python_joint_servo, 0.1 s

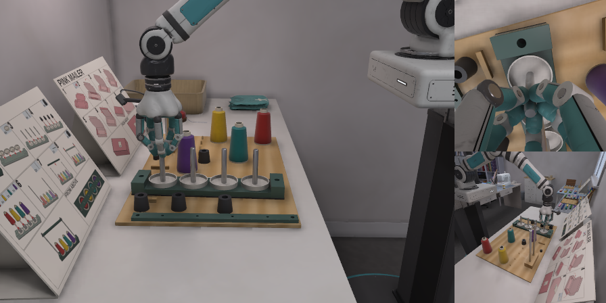R joints -8 57 72 0 50 168, 710 91 115, 0 0 -100, -94 -34 0, 13, tips 0 -14 146, 13 -7 147, 11 9 146, -4 13 146, -14 0 147. Torso joints 729. Base. Camera 562 1058 471, -1 -94 -35, -100 1 1
arm.servo_j([-0.139, 0.995, 1.265, -0.003, 0.879, 2.932])
arm.gripper.move(0.013)
arm.move_thumb(0.000, -0.014, 0.146)
arm.move_index(0.013, -0.007, 0.147)
arm.move_middle(0.011, 0.009, 0.146)
arm.move_ring(-0.004, 0.013, 0.146)
arm.move_little(-0.014, 0.000, 0.147)
torso.move(0.729)
base.move(0.000, 0.000, 0.000)

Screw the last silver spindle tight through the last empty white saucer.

arm.servo_j([-0.142, 0.984, 1.270, -0.004, 0.886, 2.931])
arm.gripper.move(0.030)
arm.move_thumb(0.000, -0.024, 0.146)
arm.move_index(0.023, -0.008, 0.146)
arm.move_middle(0.015, 0.019, 0.146)
arm.move_ring(-0.014, 0.020, 0.146)
arm.move_little(-0.024, -0.008, 0.146)
